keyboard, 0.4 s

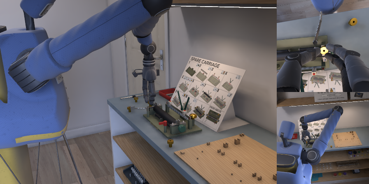R 37 502 1457, 0 100 1, -19 -1 98, 12, tips 0 -18 176, 15 18 178, -15 16 178. Base. Camera 597, -1 30 95, 100 5 0

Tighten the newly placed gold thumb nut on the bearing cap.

> a2 e41 x12 thumb 0 -1 0 index 0 0 1
